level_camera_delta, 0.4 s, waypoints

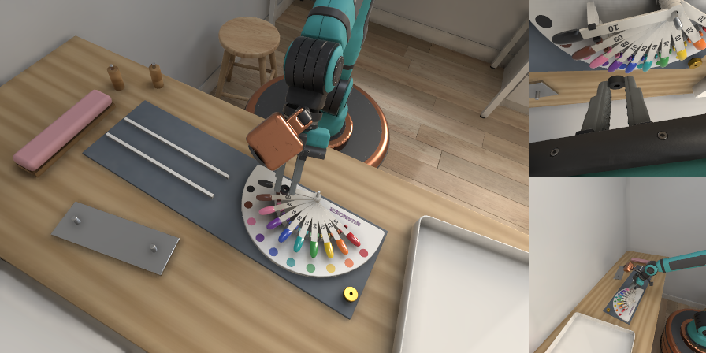R 80 543 333, -13 80 -58, 98 1 -20, 18. Camera 653, 6 84 54, 100 -7 0

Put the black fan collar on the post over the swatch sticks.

R574516515501493499494
